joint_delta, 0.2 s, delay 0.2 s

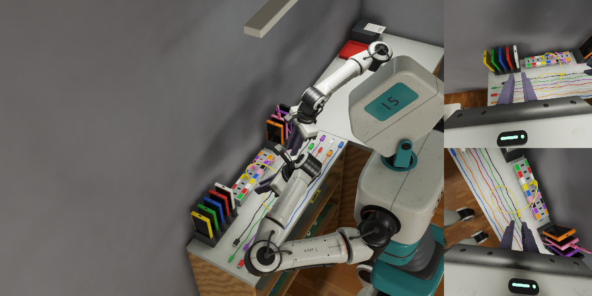R joints 115 33 -101 109 -81 75 19, 463 -81 175, 24 13 -96, 82 -56 13, 20. L joints 102 50 -74 137 -107 99 83, 441 172 245, 65 0 -76, 0 -100 -1, 20. Torso joints 351. Base. Camera -139 1036 1544, 44 -53 -72, -83 -55 -11

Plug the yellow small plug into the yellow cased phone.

R415424470315539550137500 L500502500500501499498500 B500500500
